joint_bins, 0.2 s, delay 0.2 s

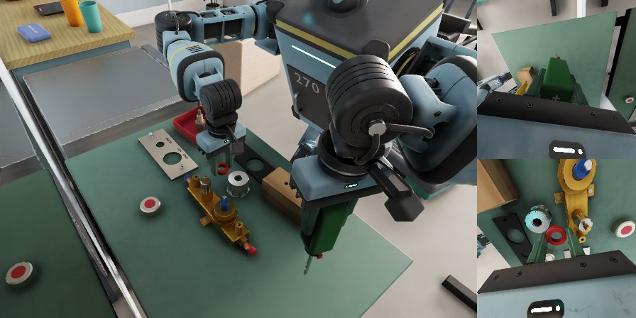R joints 116 15 -94 99 -88 87 -7, 446 -9 947, 0 -1 -100, 100 1 0, 37. L joints 143 53 -100 93 109 -103 109, 499 327 1137, -1 0 -100, 93 -37 -1, 42. Torso joints 431. Base. Camera 767 456 1517, -45 -56 -69, -79 61 2

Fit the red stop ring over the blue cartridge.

129 105 130 91 130 131 115 62 128 128 128 128 128 128 128 69 128 128 128 128
